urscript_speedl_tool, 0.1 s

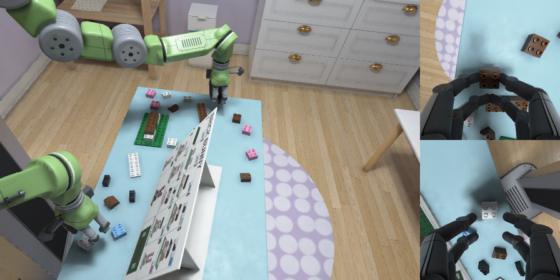R -267 724 309, 0 100 0, -90 0 45, 42, tips 19 -29 146, 18 29 147, -18 29 146, -18 -29 146. L 77 731 859, 0 100 0, 15 0 -99, 25, tips 18 19 146, 18 -21 146, -18 -5 140, -18 5 140. Base. Camera 1498, 5 75 66, 100 -7 0

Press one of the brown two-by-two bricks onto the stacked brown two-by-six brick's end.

speedl(in_tool([0.000, 0.000, 0.000, 0.00, 0.00, 0.00]), a=5) # right
rq_move(171) # right
set_thumb([0.000, 0.000, 0.000]) # right
set_index([0.000, 0.000, 0.000]) # right
set_middle([0.000, 0.000, 0.000]) # right
set_ring([0.000, 0.000, 0.000]) # right
speedl(in_tool([-0.189, 0.089, -0.070, 0.03, 0.06, -0.82]), a=5) # left
rq_move(236) # left
set_thumb([0.000, 0.016, 0.007]) # left
set_index([0.000, -0.011, 0.010]) # left
set_middle([0.000, 0.000, 0.000]) # left
set_ring([0.000, 0.000, 0.000]) # left
set_base([0.000, 0.000, 0.00])
